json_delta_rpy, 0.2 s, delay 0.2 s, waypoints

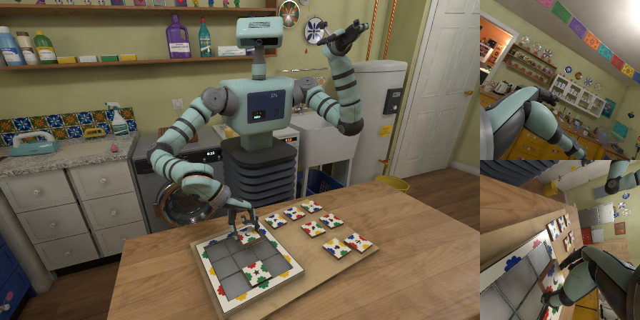R 514 -302 69, 47 3 -88, -6 100 0, 32, tips 13 8 105, 13 67 105, 5 37 53. L 452 2 549, 32 -94 -10, -91 -28 -30, 81, tips 13 10 103, 18 -89 104, 3 -89 105. Camera 941 -482 487, -85 34 -40, 39 92 -5

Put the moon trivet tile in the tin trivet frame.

{"right": {"position": {"x": -23.0, "y": -28.9, "z": -15.4}, "rotation": {"roll": 0.1, "pitch": 0.5, "yaw": 0.3}, "grip": 0.21, "thumb": {"thumb_x": 0.9, "thumb_y": 14.9, "thumb_z": -1.2}, "index": {"index_x": 1.1, "index_y": -14.3, "index_z": -1.8}, "middle": {"middle_x": 0.0, "middle_y": 0.3, "middle_z": -0.1}}, "left": {"position": {"x": 0.4, "y": 0.2, "z": -0.1}, "rotation": {"roll": -0.1, "pitch": -0.1, "yaw": 0.1}}}
